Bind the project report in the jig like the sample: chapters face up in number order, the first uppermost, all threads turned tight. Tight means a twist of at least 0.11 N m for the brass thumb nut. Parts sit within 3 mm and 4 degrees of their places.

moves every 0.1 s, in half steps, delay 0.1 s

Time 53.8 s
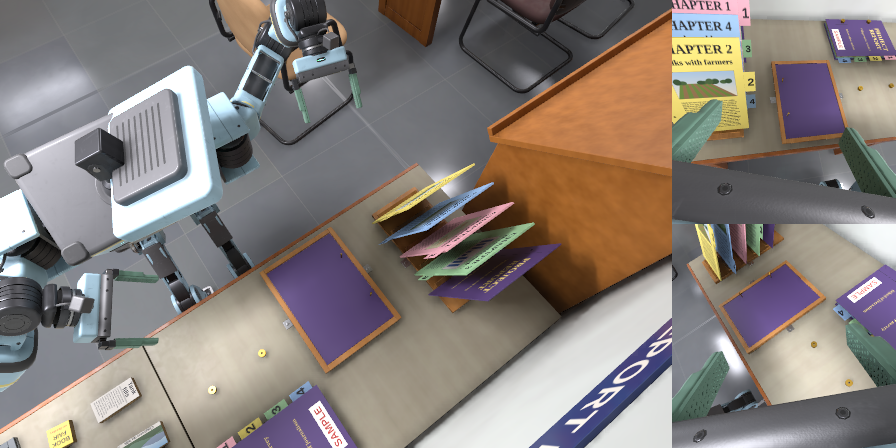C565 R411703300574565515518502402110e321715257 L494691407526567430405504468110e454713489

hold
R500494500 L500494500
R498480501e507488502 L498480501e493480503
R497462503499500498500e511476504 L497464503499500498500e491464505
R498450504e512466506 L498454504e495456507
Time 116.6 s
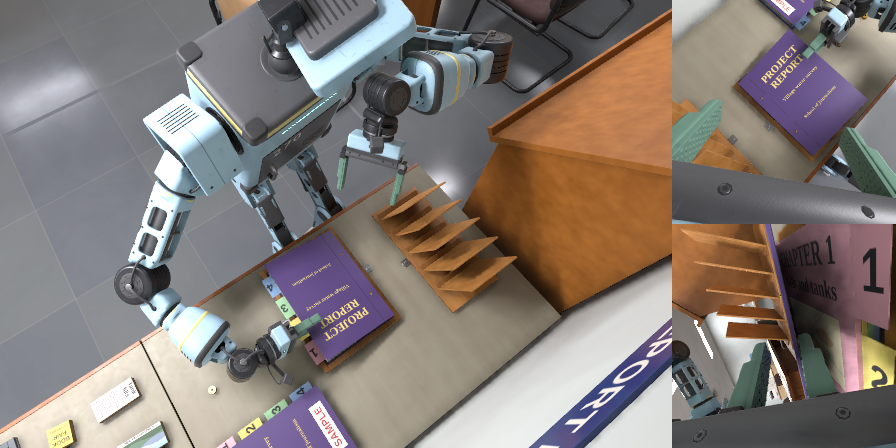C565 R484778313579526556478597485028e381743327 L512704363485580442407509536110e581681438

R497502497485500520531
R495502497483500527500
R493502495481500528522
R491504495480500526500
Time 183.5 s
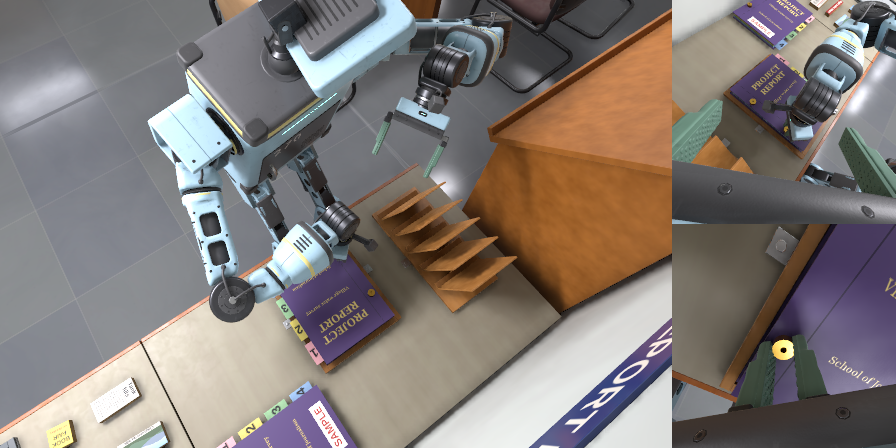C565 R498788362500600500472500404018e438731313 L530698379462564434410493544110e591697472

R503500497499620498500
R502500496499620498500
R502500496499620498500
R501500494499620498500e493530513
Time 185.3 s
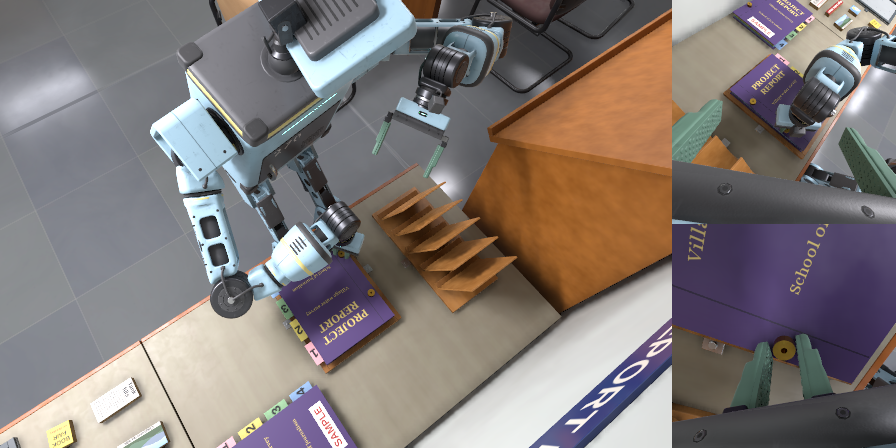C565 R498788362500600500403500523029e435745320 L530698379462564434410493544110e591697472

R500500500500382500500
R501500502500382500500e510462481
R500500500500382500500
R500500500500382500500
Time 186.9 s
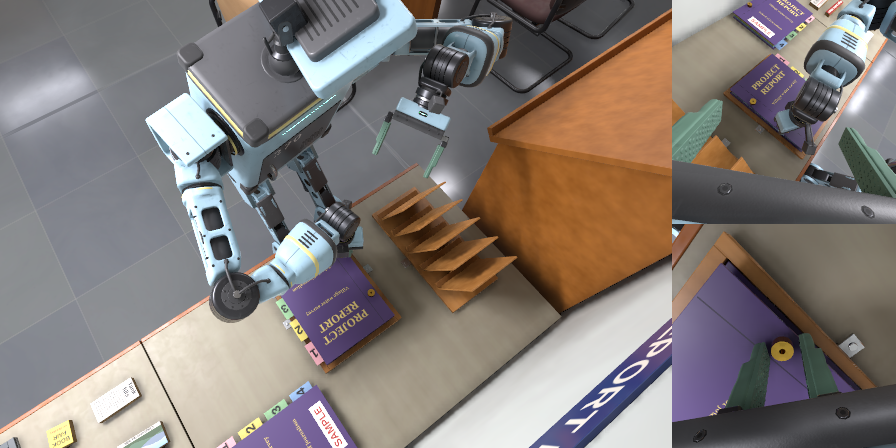C565 R498788362500600500598500519029e443718310 L530698378462564434410493544110e592697472

R501500502498382501500
R501498502498382501500
R500500500500398500487
R499500498500478500500
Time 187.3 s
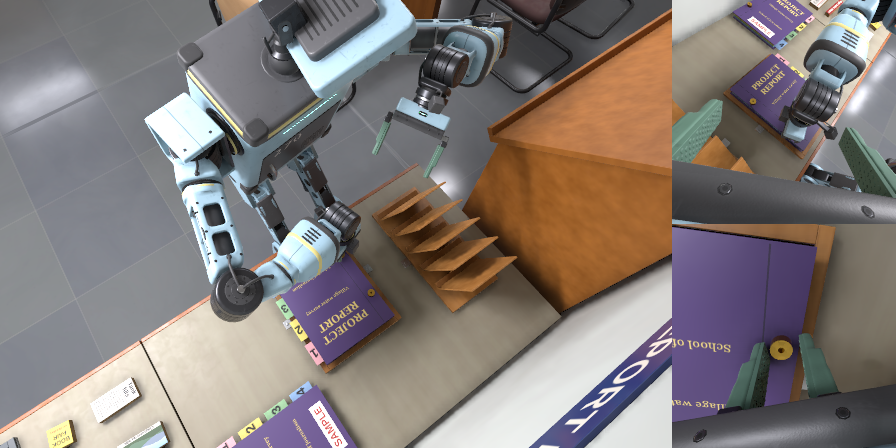C565 R498788362500600500548500588029e445713309 L531698379462564434410493544110e591697472

R500500500500566500500
R501500502502610499500e491520502
R501500502502618499500
R501500502502618499497
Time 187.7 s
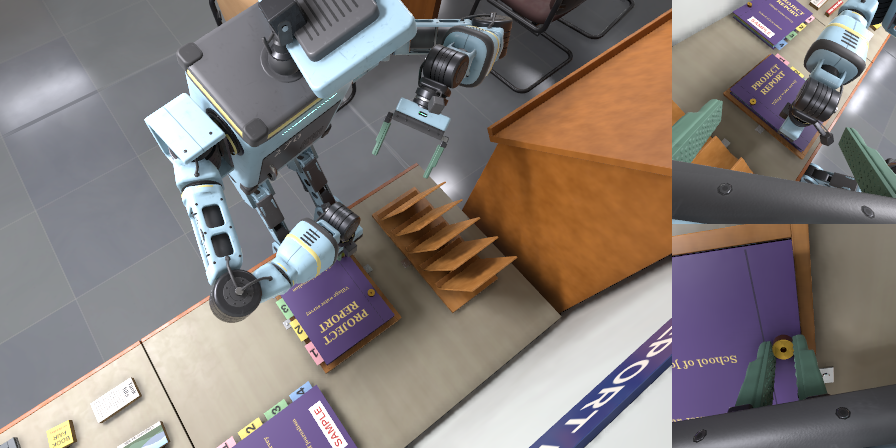C565 R498788362500600500582500558018e444714309 L530698378462564434410493544110e591697472

R501500502502618499500
R503500503502618499500
R503500503500618497500
R503500503500620497500e493524503
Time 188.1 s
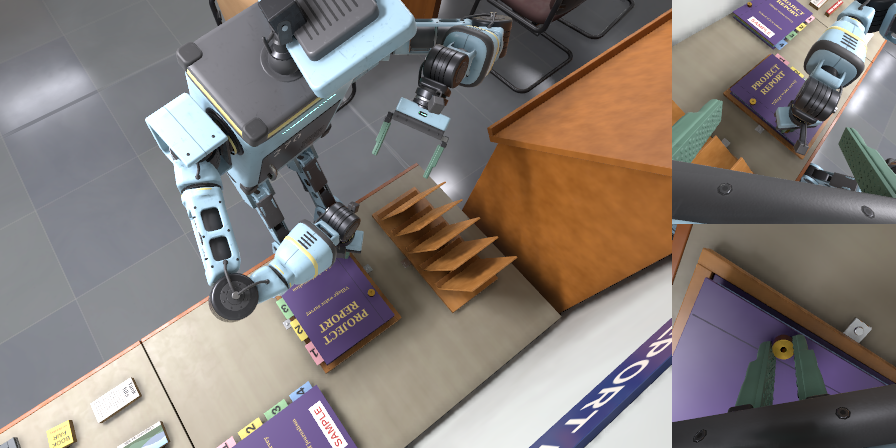C565 R498788362499600500597500475018e442720310 L530698378462564434410493544110e591697472

R503500503502620499500
R503500500502618499500
R503500500500618497500
R503500500499618498500
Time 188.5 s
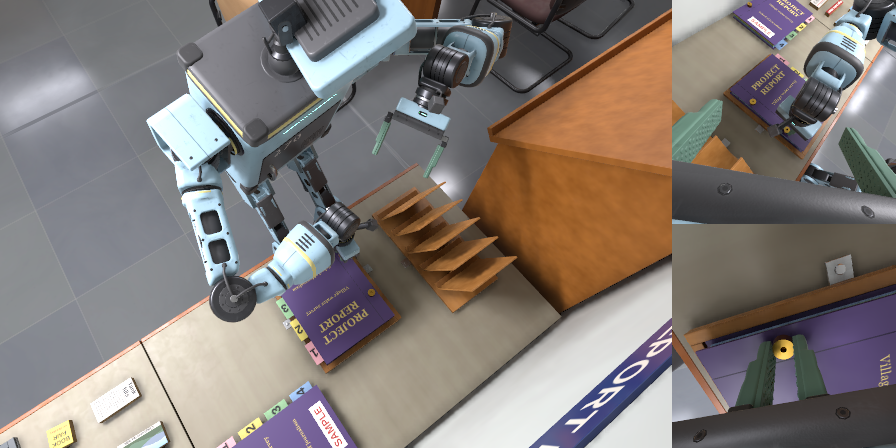C565 R498788362499600500543500409018e440726311 L530698378462564434410493544110e591697472

R504500499499618498500
R503500497499620498500e490526510
R503500497500620497500
R503500497500618497500
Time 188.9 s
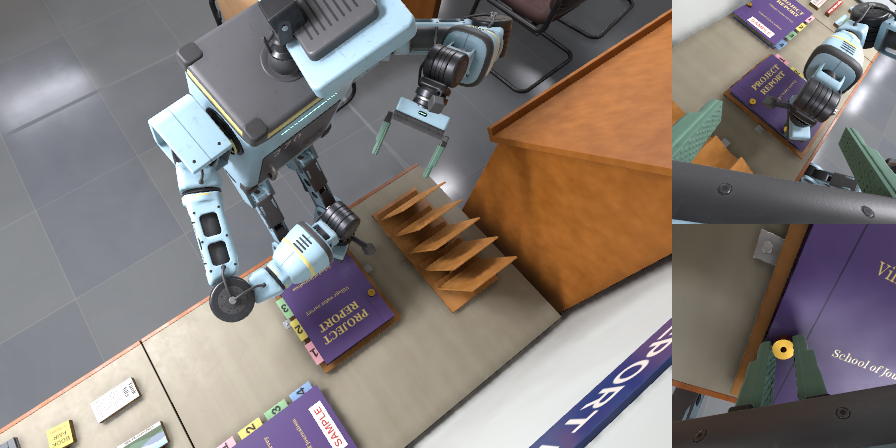C565 R498788362499600500458500409018e438732313 L530698379462564433410493544110e591697472

R502500496499618498500
R502500496499620498500
R501500494499614498500e493528513
R498500501500478500500
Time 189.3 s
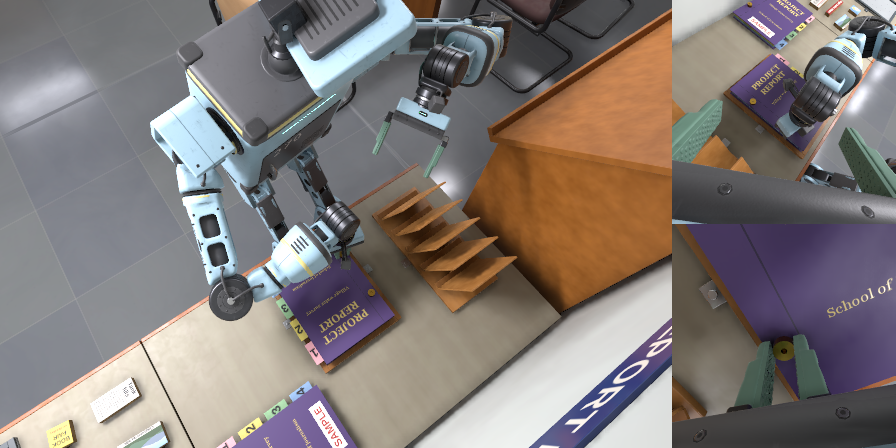C565 R498788362500600500403501474020e436739317 L531698379462564434410493544110e591696472

hold
R498500501501458502495
hold
hold
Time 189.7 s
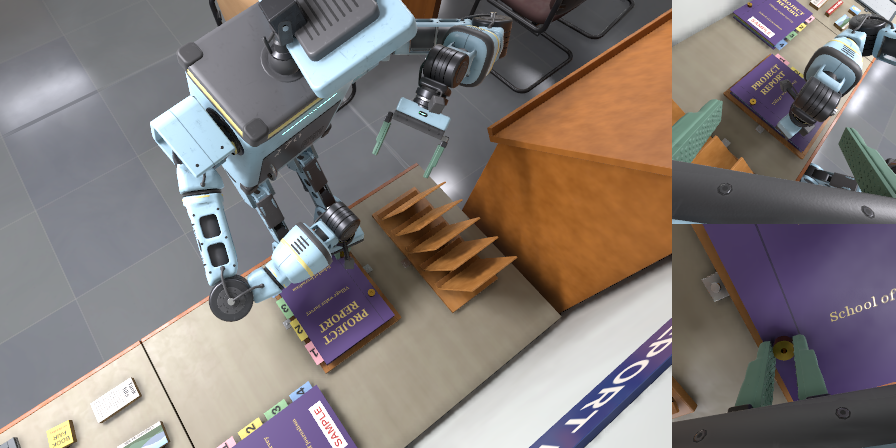C565 R498788362500600501411500455018e436738316 L531698378462564434410493544110e591697472

R500500500500508500504
R500500500500512500500
R500500500500514500500
R500500500500514500500
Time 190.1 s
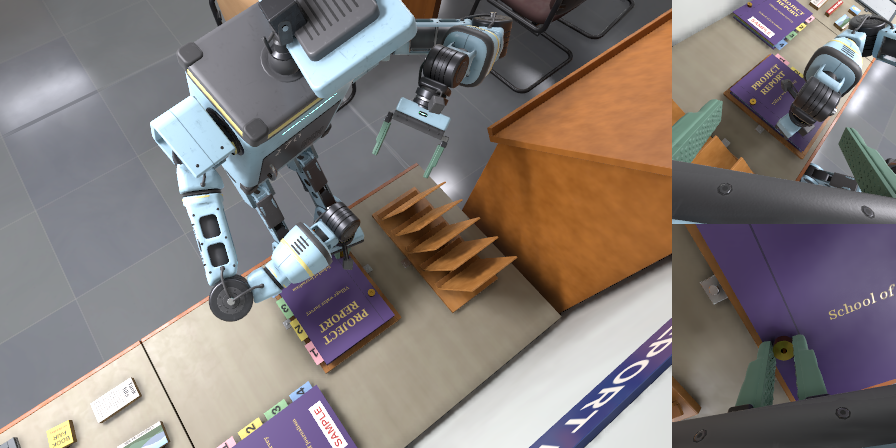C565 R498788362500600501409500459018e436739316 L530698378462564434410493544110e591697472

R500500500500512500500
R500500500500508500500
hold
hold
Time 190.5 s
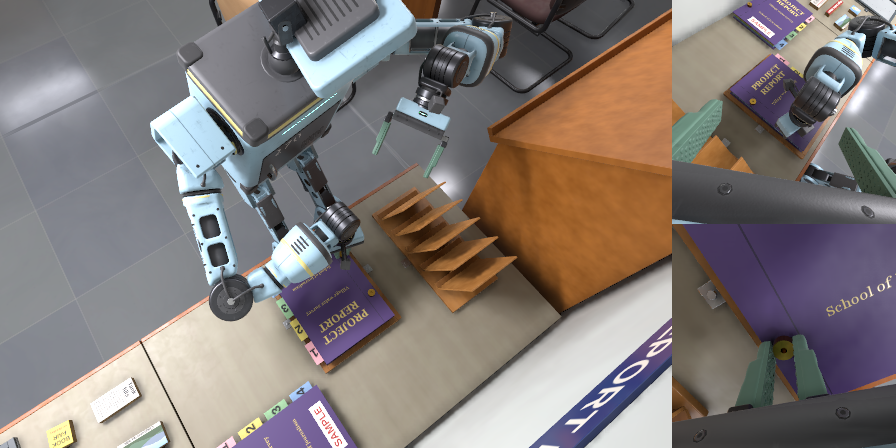C565 R498788362500600501406500465018e436739316 L530698378462564434410493544110e591697472

R500500500500502500515
hold
hold
hold
